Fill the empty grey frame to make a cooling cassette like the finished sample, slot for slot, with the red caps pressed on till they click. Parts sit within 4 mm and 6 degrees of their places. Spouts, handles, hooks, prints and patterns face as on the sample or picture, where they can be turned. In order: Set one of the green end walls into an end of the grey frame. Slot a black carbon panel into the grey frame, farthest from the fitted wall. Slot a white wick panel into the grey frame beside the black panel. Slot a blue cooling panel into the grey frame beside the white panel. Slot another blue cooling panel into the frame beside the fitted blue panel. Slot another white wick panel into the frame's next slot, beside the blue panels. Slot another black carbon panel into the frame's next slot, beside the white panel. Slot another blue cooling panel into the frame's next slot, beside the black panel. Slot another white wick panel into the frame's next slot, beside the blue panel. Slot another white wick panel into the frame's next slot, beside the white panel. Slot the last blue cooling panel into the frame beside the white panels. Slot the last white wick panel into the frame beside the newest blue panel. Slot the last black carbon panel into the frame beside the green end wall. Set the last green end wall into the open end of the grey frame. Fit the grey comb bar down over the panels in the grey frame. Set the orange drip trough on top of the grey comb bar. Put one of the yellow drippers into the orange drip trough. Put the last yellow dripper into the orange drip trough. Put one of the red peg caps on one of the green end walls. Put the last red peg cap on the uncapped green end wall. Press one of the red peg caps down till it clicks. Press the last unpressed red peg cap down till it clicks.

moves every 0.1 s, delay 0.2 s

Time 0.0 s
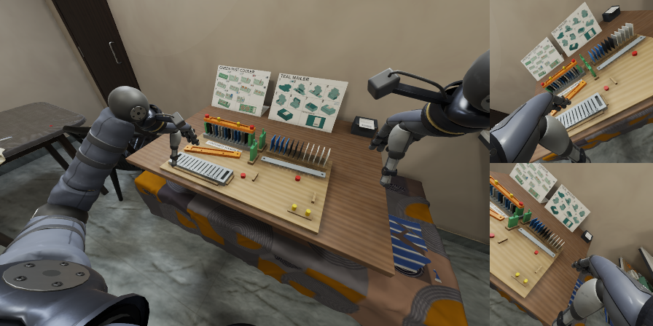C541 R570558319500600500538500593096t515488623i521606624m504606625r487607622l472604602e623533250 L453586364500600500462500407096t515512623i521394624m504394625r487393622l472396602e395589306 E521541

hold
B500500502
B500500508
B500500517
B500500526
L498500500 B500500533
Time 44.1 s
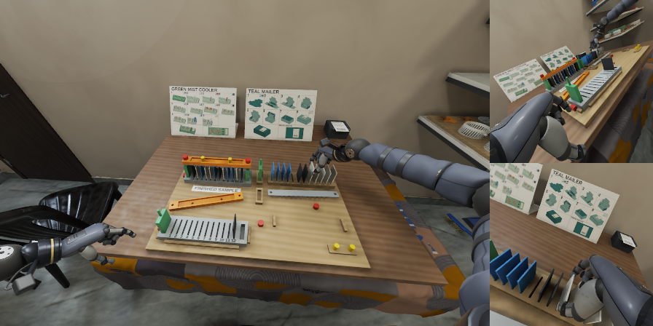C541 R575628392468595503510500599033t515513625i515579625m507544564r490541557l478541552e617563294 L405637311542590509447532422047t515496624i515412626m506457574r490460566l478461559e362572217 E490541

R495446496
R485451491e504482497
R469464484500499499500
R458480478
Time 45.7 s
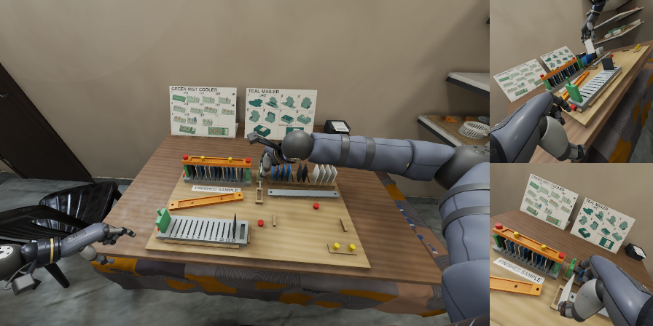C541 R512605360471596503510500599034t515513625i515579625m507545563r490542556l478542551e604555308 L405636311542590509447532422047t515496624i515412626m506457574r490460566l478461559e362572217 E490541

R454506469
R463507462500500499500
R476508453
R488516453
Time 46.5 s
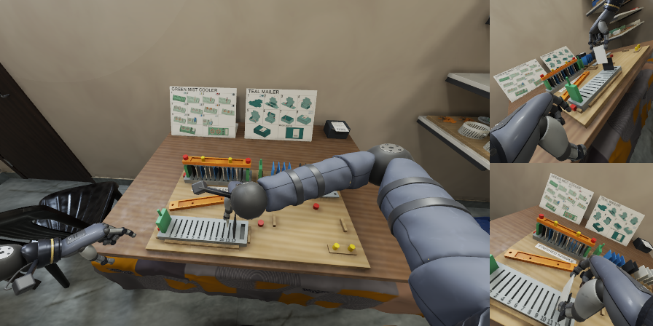C541 R487615332471596503510500599034t515513625i515579625m507545563r490542556l478542551e577564322 L405637311542590509447532422047t515496624i515412626m506457574r490460566l478461559e362572218 E490541

R500509499
R500502500
hold
hold
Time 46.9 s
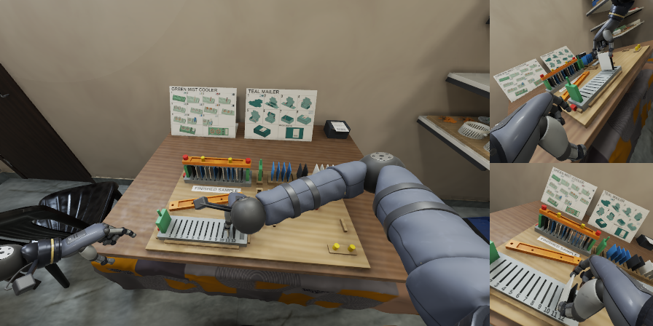C541 R486624329472596502510500600034t515513625i515579625m507545563r490542556l478542551e576569321 L405637311542590509447532422047t515496624i515412626m506457574r490460566l478461559e362572217 E490541

R500501500501501500500
R500503500
R500505500501501500500
R500506500
R500506500
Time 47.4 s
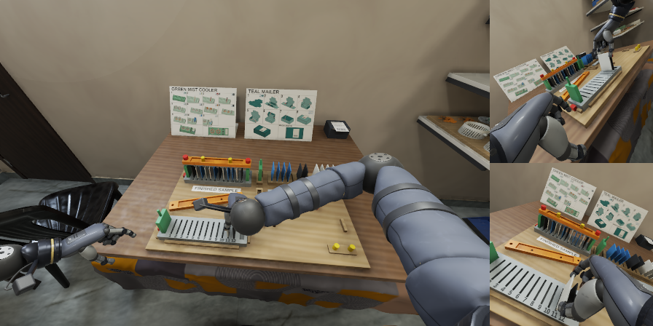C541 R486625329472596503510500599034t515513625i515579625m507545563r490542556l478542551e575570321 L405637311542590509447532422047t515496624i515412626m506457574r490460566l478461559e362572217 E490541

R500505500
R501505500
R501506500
R500506500
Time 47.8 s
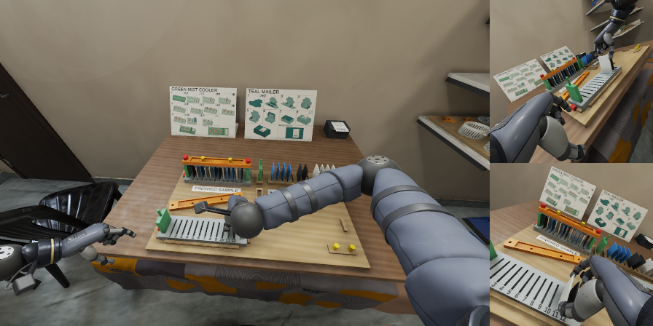C541 R486627329472596504511499599034t515513625i515579625m507545563r490542556l478542551e575571320 L405637311542590509447532422047t515496624i515412626m506457574r490460566l478461559e362572217 E490541

R500506500
R500506500
R500506500t502513499r500501500
R500505500
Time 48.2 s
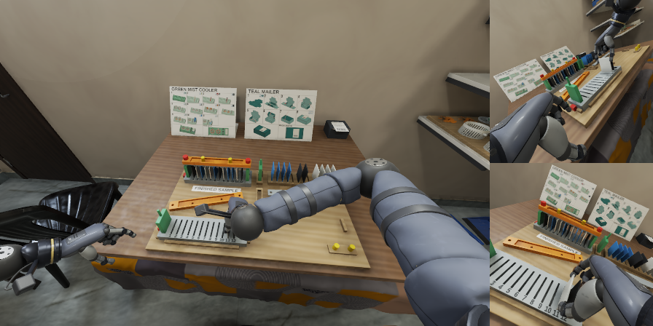C541 R486630329472596504511499599034t515513625i515579625m507545563r490542556l478542551e575573320 L405637311542590509447532422047t515496624i515412626m506457574r490460566l478461559e362572217 E490541

Re500498501
hold
hold
Rt501512499
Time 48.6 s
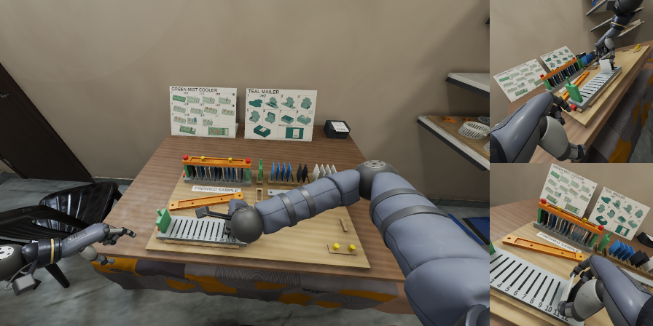C541 R486632329472596504511499599034t516514625i515580626m507545563r490543556l478542551e575574320 L405637311542590509447532422047t515496624i515412626m506457574r490460566l478461559e362572217 E490541

Rt500506500i500494500
Rt500499500i500501500
R500499500t500498500i500502500
Rt500497500i500503500
Rt500496500i500503500
Rt500493500i500506500m500499503r500499502l500499502
Rm500499507r500499504l500499503
Rt499497500i500504500m500498507r500497505l501498506
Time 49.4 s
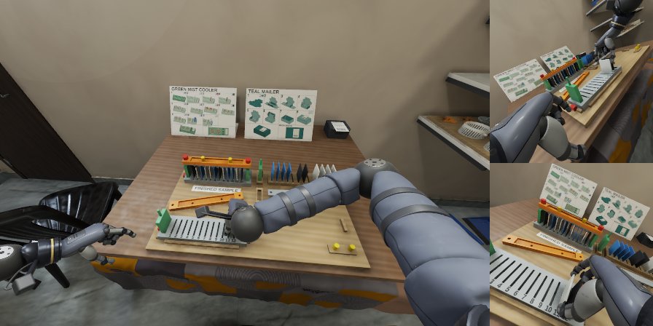C541 R486632329472596504511499599040t516509625i515584626m507545563r490543556l478542551e575573320 L405637311542590509447532422047t515496624i515412626m506457574r490460566l478461559e362572217 E490541

Rm500500506r500499506l501499503
Rm500500504l501498503
R500494500m500500503r500501503l501499503
R501485500r500500502
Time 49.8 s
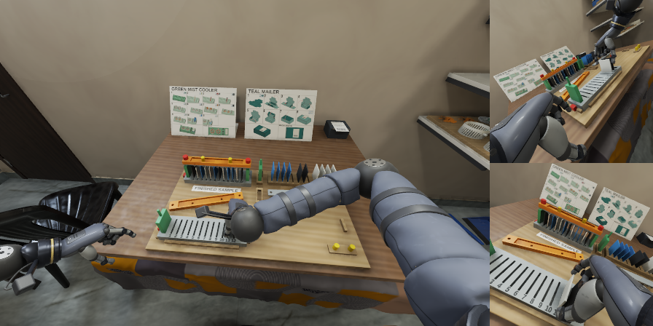C541 R486632329472596504511499599046t515505625i515589626m507543571r490540562l478540556e575573320 L405637311542590509447532422047t515496624i515412626m506457574r490460566l478461559e362572217 E490541

R506476505r500500502l500500502
R513472514500500501500
R523477525l500500501e532478494
R532489535e540482488
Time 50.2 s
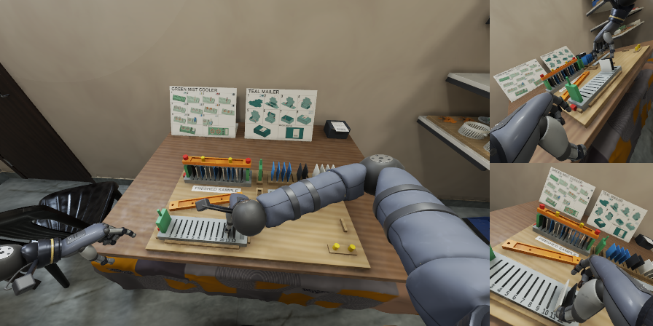C541 R487626330472596504511499599046t515505625i515589626m507543574r490540565l479539559e576570320 L405637311542590509447532422047t515496624i515412626m506457574r490460566l478461559e362572217 E490541

R537498540499499501500m500500501e541487483
R539501542
R538501541500500501500
R537499542
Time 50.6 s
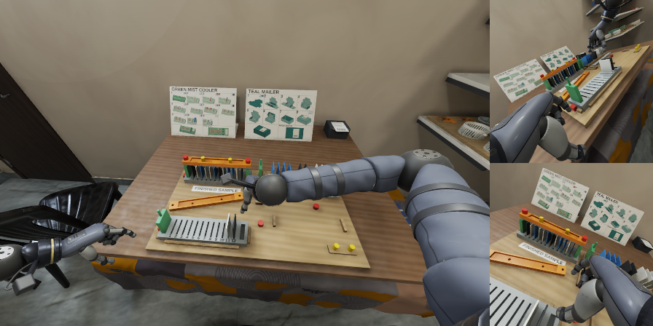C541 R499620343471596504510500599046t515505625i515589626m507543574r490541566l479539560e591563315 L405637311542590509447532422047t515496624i515412626m506457574r490460566l478461559e362572217 E490541

R535500543500500501500
R533500545e515492490
R529500548500500501500e506494496
R525500550e499497501
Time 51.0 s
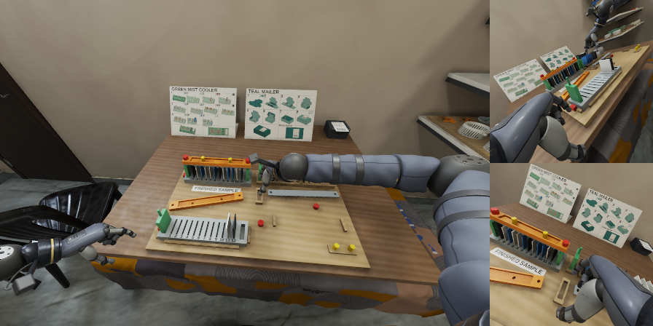C541 R517620363469595503510500599046t515505625i515589626m507543574r490541566l479539560e603561308 L405637311542590509447532422047t515496624i515412626m506457574r490460566l478461559e362572217 E490541

R522501551501500501500e495498504
R521501551501500501500e491498507
R518510543e487503509
R513522531500500501500
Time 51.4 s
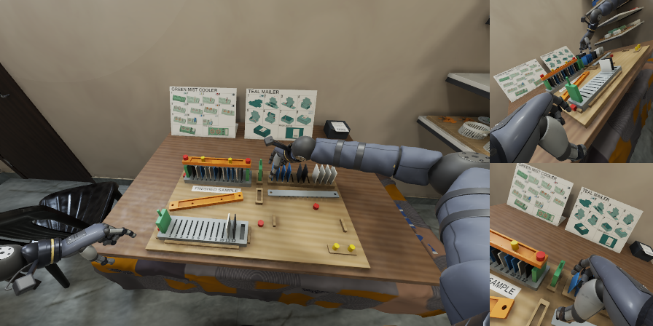C541 R528621385468595503510500600046t515505625i515589626m507543574r490541566l479539560e604559308 L405637311542590509447532422047t515496624i515412626m506457574r490460566l478461559e362572217 E490541

R507528517
R503526506
R500517500
hold
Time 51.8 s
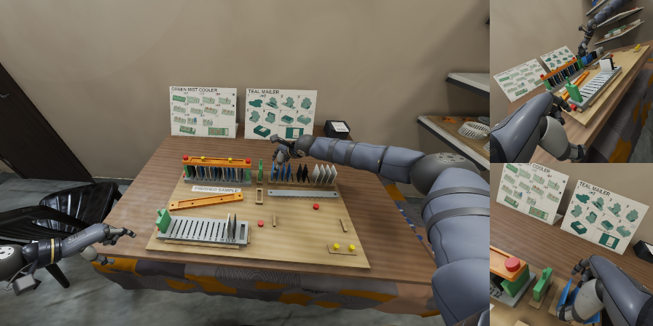C541 R533630396467594502509501600046t515505625i515589626m507543574r490541566l479539560e599562311 L405637311542590509447532422047t515496624i515412626m506457574r490460566l478461559e362573217 E490541

hold
Rt500498500
Rt500507500i500492500
R499499499t500510500i500489500
Ri500490500
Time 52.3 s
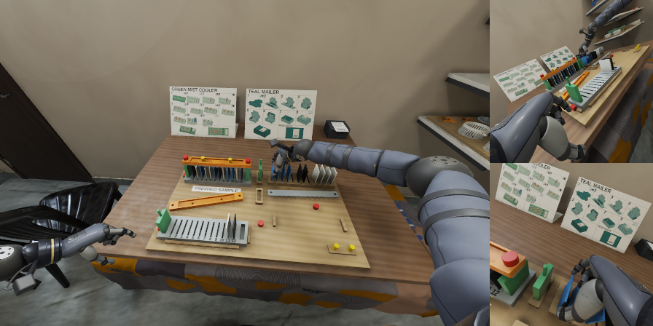C541 R533632396467594503510500600046t515505625i515589626m507543574r490541566l479539560e598564311 L405637311542590509447532422047t515496624i515412626m506457574r490460566l478461559e362573217 E490541

R500499500t500507500i500496500
Rt500500499
Rt501504499i501493499m500500498r500500498l500500498
Rt501508499i501488498m500500497r500500497l501500497
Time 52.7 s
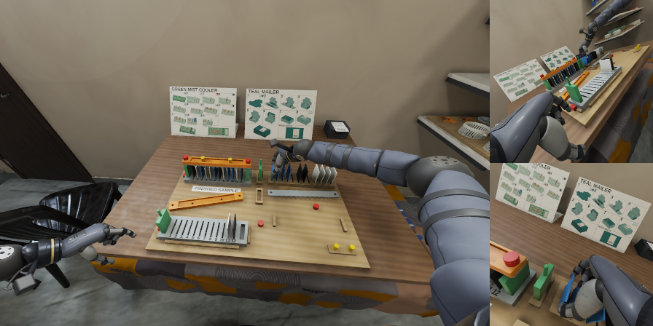C541 R533632396467594503510500600035t515512625i515580626m507543574r490541566l479539560e598564311 L405637311542590509447532422047t515496624i515412626m506457574r490460566l478461559e362573217 E490541

Rt501510499m500500497
Rt500513499i501488499m500500497r500500497l501501497
Rm500500497r500500497
Rm500500497l500500498
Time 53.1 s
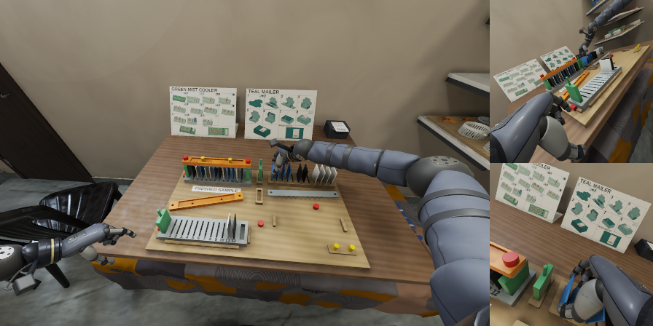C541 R533632396467594503510500600034t515511624i515578625m507543572r490541563l479539557e598564311 L405637311542590509447532422047t515496624i515412626m506457574r490460566l478461559e362573217 E490541

R500499499i501488498m500500497r500500497l500500498
R500491499
R500481498m500500497r500501497l500501498
R498477487
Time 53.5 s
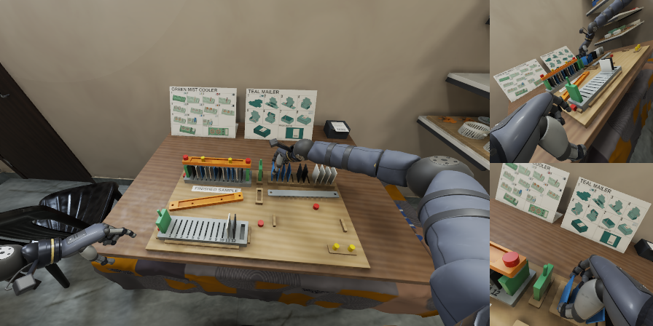C541 R533632396467594503510500600034t515512624i515578626m507543568r490540560l479540554e598564311 L405637311542590509447532422047t515496624i515412626m506457574r490460566l478461559e362573217 E490541

R494478473m500500497r500501498l500501498e515488491
R487481461500500499500e514489491
R480484454e512492492
R471487455m500501499r499501499l500501499e503497498
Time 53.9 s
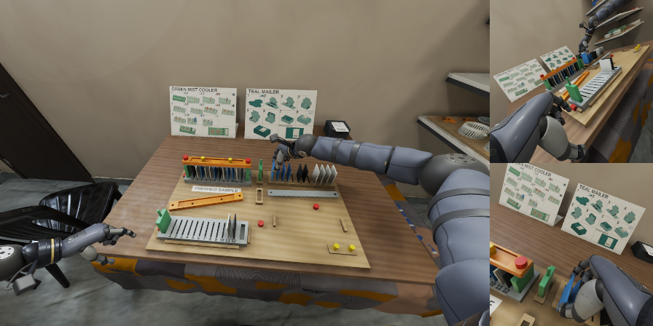C541 R532625392467594503510500600034t515512624i515578625m507543565r490541558l478540552e602560309 L405637311542590509447532422047t515496624i515412626m506457574r490460566l478461559e362573217 E490541

R463487460e492498506
R457486464e482497513
R456487466499500499500e478496516
R456486467
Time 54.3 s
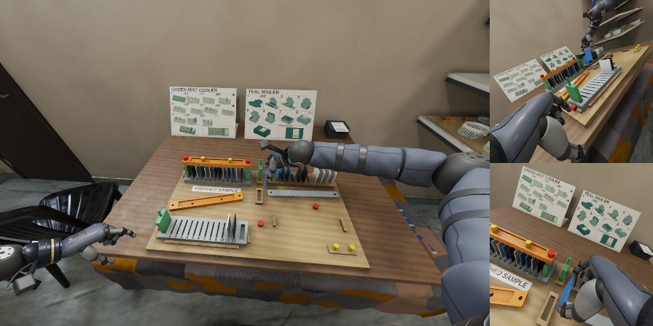C541 R520618372468595504510500600034t515512624i515578625m507544563r490542556l478542551e604558308 L405637311542590509447532422047t515496624i515412626m506457574r490460566l478461559e362573218 E490541

R456486467
R456487467
R457487466e463494517
R462486462500499499500e463492515
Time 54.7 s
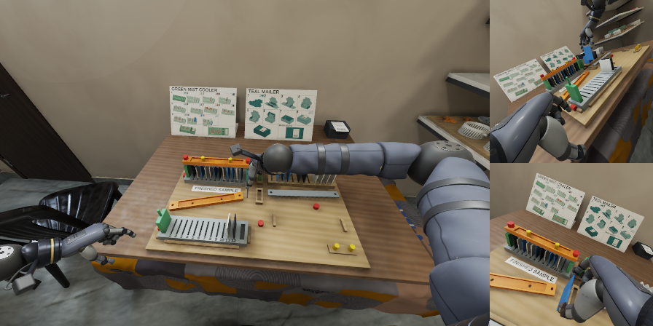C541 R501611358469595503510500599034t515512624i515578625m507544563r489542556l478542551e593557315 L405637311542590509447532422047t515496624i515412626m506457574r490460566l478461559e362572217 E490541

R469487458e465492512
R480497455499500499500
R489508458t502512499m500501500r500501500
R495529472
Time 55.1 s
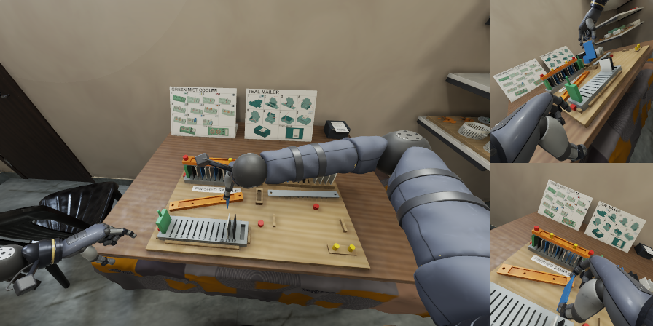C541 R486607344469595503510500600034t515512624i515578625m507544563r489542556l478542551e578555322 L405637311542590509447532422047t515496624i515412626m506457574r490460566l478461559e362573217 E490541

R498544487e491524500
R500542497
R500529499500500499500
R500514499
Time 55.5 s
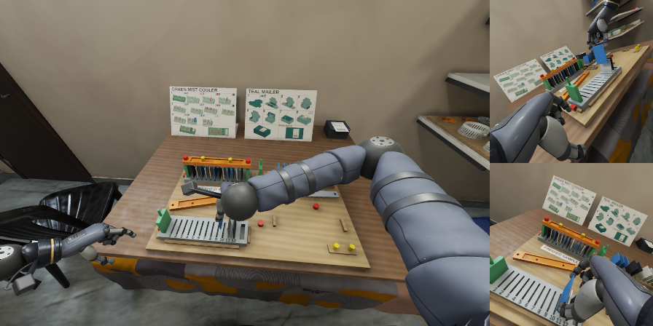C541 R481616330470595503510500600035t516512624i515578625m507545563r490543556l478542551e571561323 L405637311542590509447532422047t515496624i515412626m506457574r490460566l478461559e362572218 E490541

hold
R501500500
hold
hold
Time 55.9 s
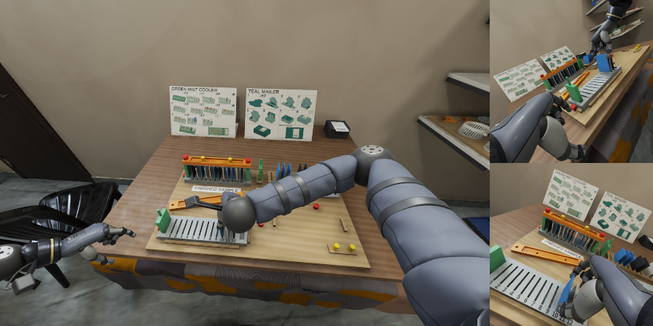C541 R481624329471596503510500600035t516512624i515578625m507545563r490543556l478542551e570565323 L405637311542590509447532422047t515496624i515412626m506457574r490460566l478461559e362572217 E490541

hold
R500501500
R500503501500499500500
R500505501
R501506501500499500500t500513499
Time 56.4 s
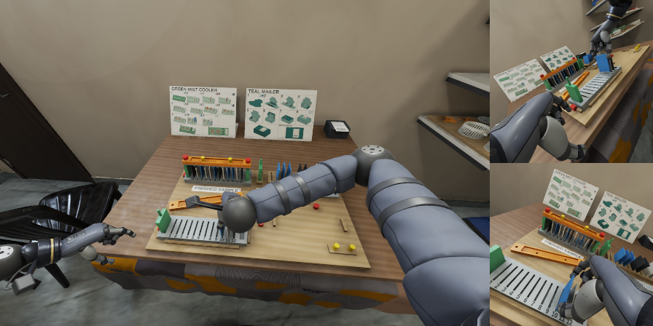C541 R481624329471596503510500600035t516512624i515578625m507545563r490543556l478542551e570566323 L405637311542590509447532422047t515496624i515412626m506457574r490460566l478461559e362572217 E490541

R500506500
R500505500
R500505500
R500506500
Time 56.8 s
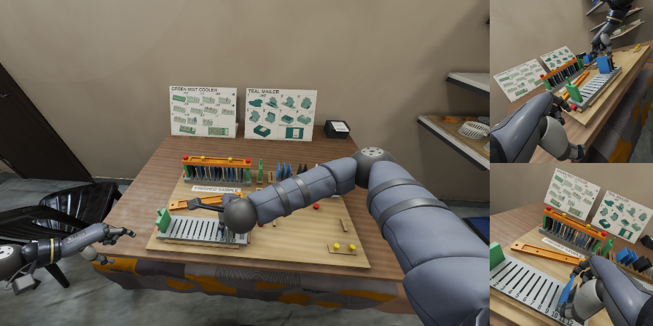C541 R481626330471596502509500600035t516512624i515578625m507545563r490543556l478542551e571567322 L405637311542590509447532422047t515496624i515412626m506457574r490460566l478461559e362572217 E490541

R501506500
R500506500
R500506500
R500505499
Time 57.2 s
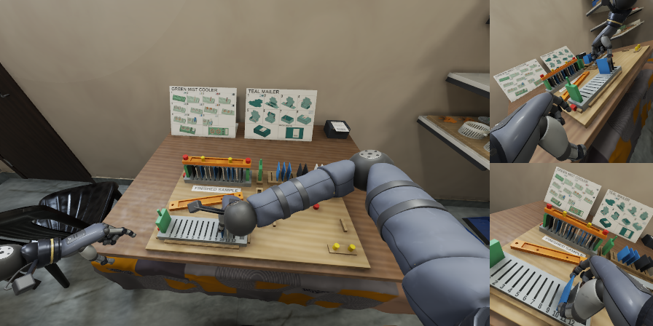C541 R481629330471596502508500600035t516512624i515578625m507545563r490543556l478542551e571568322 L405637311542590509447532422047t515496624i515412626m506457574r490460566l478461559e362572217 E490541

R500505500e499500500
R500504500e499497501
Re500500500
hold
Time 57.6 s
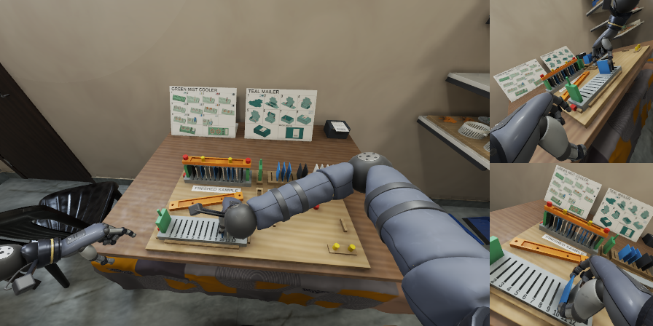C541 R481632330471596502509500600035t516512624i515578625m507545563r490543556l478542551e570570322 L405637311542590509447532422047t515496624i515412626m506457574r490460566l478461559e362572217 E490541

hold
Rt500511499i501490499
Rt500504500i500496500
R500499500t500499500i500501500
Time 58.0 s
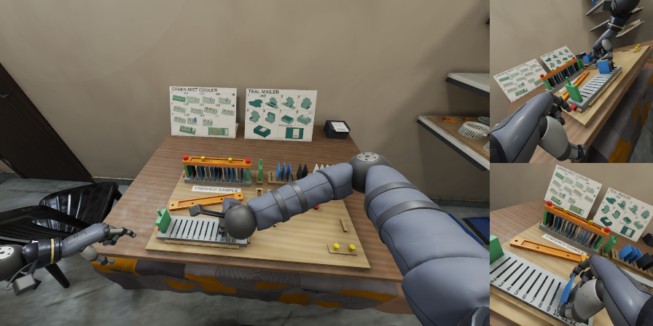C541 R481632330471596502509500600036t515511624i515579625m507545563r490543556l478542551e570570322 L405637311542590509447532422047t515496624i515412626m506457574r490460566l478461559e362573217 E490541

Rt500498500i500502500
Rt500497500i500503500
Rt500496500i500504500
Rt500494500i500508500m500499504r500498503l500499503
Rt500496500m500500506r500497504
Rt500498500m500500506r500498506l501498506
Rm500500506r500500504l501499503
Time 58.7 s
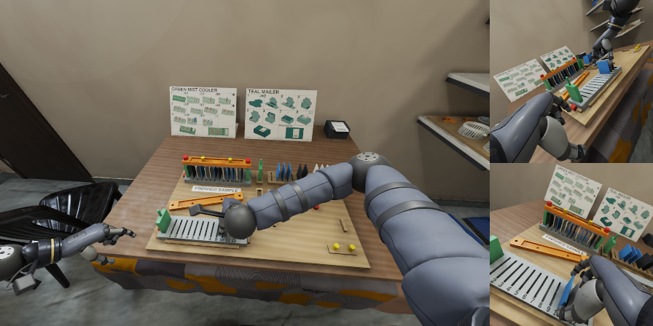C541 R481632330471596502509500600045t515505624i515586626m507544565r490542558l478541552e570570322 L405637311542590509447532422047t515496624i515412626m506457574r490460566l478461559e362573217 E490541

Rm500499505r500500503l501498503
R501493500r500500502l501499503
R501484500r500500502
R505476506m500500501r500500502
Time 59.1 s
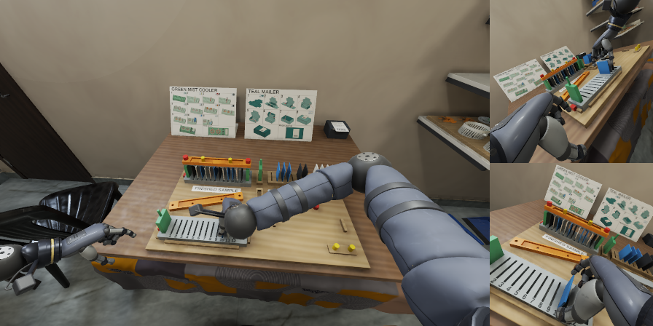C541 R481632330471596502508500600047t515504624i515588625m507544573r490540563l479539557e570570322 L405637311542590509447532422047t515496624i515412626m506457574r490460566l478461559e362573217 E490541

R511471513r500500502l500500501e516478500
R521478524e528479496
R529490534500500501500e538487490
R535499540e541493486
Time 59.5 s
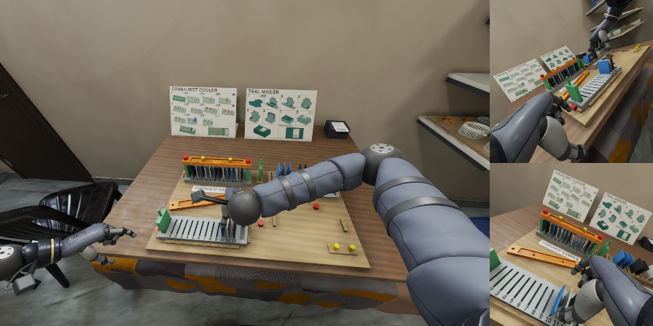C541 R484623332471596502509500600047t515504624i515588625m507544574r490540565l479539559e574564322 L405637311542590509447532422047t515496624i515412626m506457574r490460566l478461559e362573217 E490541

R536500541e537494485
R535501540500500501500e530493486
R534500540
R534500540
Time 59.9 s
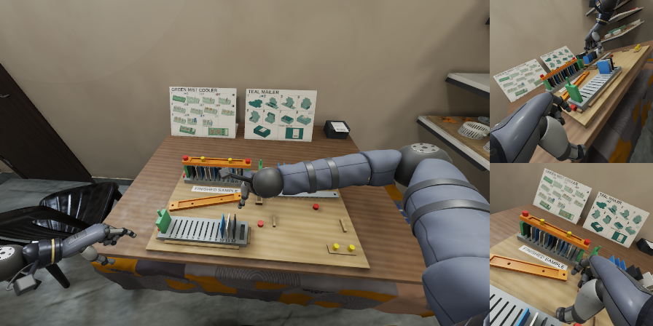C541 R499621350470595502509501600047t515504624i515588625m507544574r490540566l479539559e589560317 L405637311542590509447532422047t515496624i515412626m506457574r490460566l478461559e362573217 E490541

R534499540
R535501540500501501500
R535501540e512494492
R534501540
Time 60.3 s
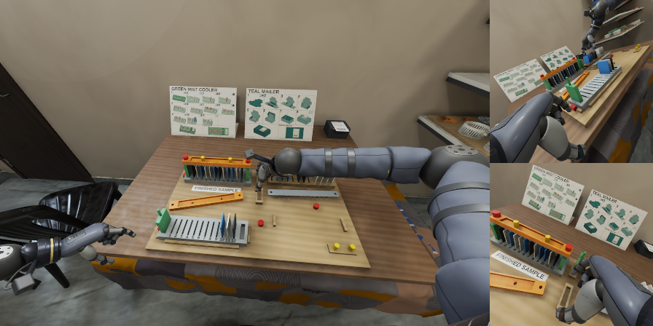C541 R514620367469595502508501600047t515504624i515588625m507544574r490540566l479539559e600557311 L405636311542590509447532422047t515496624i515412626m506457574r490460566l478461559e362572217 E490541

R534499540501500500500
R534501540
R534503539501500501500
R526514530
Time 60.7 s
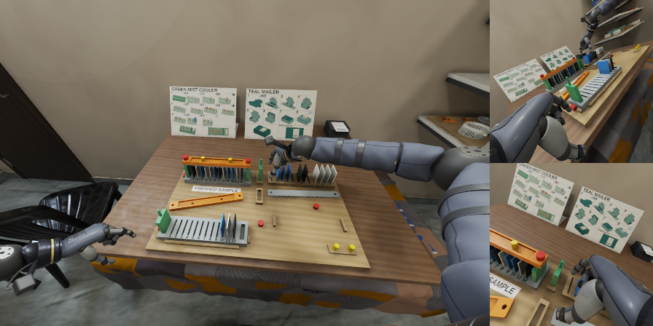C541 R529621384468595502509501600047t515504624i515588625m507544574r490540566l479539559e604556308 L405637311542590509447532422047t515496624i515412626m506457574r490460566l478461559e362573217 E490541

R517525519
R507527509e494510503
R502522503500501500500e494507504
R500513500
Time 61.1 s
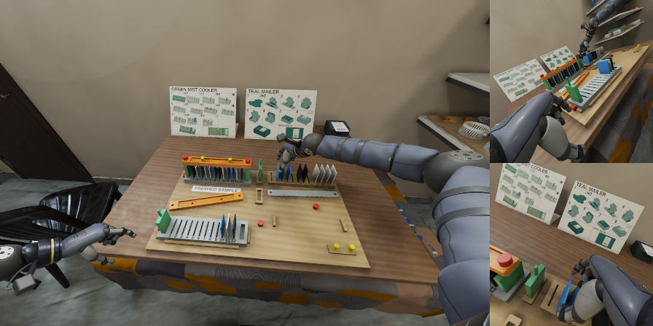C541 R539628395467594502509500600047t515504624i515588625m507544574r490540566l479539559e602559309 L405637311542590509447532422047t515496624i515412626m506457574r490460566l478461559e362572217 E490541

hold
hold
R500500499
Rt500502500i500498500
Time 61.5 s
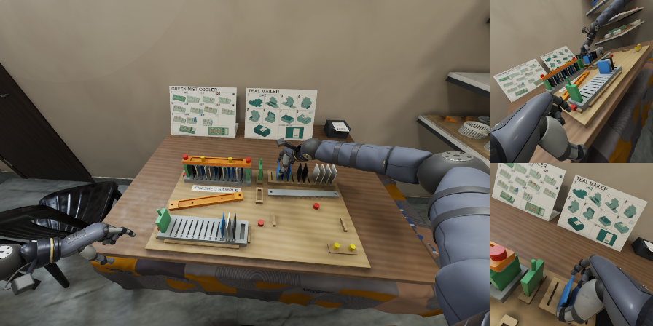C541 R539632396467594503509501600047t515504624i515588625m507544574r490540566l479539559e601560310 L405636311542590509447532422047t515496624i515412626m506457574r490460566l478461559e362572217 E490541

Rt500510500i500489500
R500499499t500511500i500488500
Rt500506500i500499500
Rt500503500i500497500m500500499r500500499
Rt500507499i501492499m500500497r500500497l500501498
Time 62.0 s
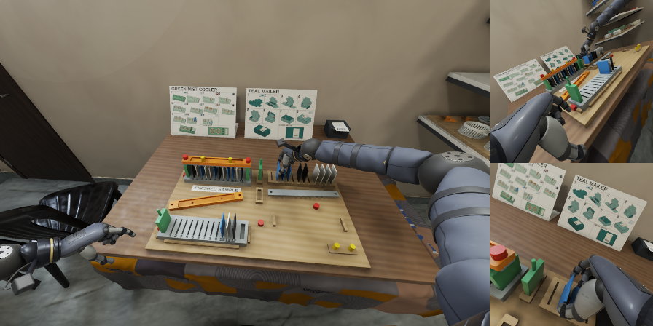C541 R539632395467594503510501600035t515511625i515580626m507544574r490540566l479539559e601560310 L405636311542590509447532422047t515496624i515412626m506457574r490460566l478461559e362572217 E490541

Rt500509499i501487498l501500497
Ri501489499m500500497r500500497l501501497
Rt501513499i501488499m500500497r500500497l501501497
R500499500m500500497
